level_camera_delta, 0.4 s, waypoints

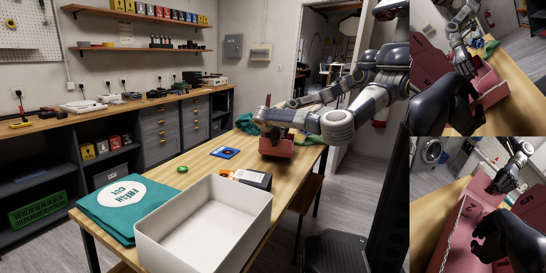R 426 462 1208, -13 97 -19, -53 -23 -81, 8, tips 16 37 121, 21 57 122, 4 63 123, -12 71 121, -28 87 109. L 345 413 1049, 22 97 11, -45 21 -87, 0, tips 18 -33 108, 20 -46 106, 6 -45 63, -10 -44 57, -22 -41 51. Base. Camera 1336, 0 33 94, 100 1 0

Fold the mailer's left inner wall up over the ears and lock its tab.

R511520521514501491505t499495504i500502504m500496502r500495500l500496500 L500500500500500500500t501487489i503514488m500501500r500500499l500500500 B500500500
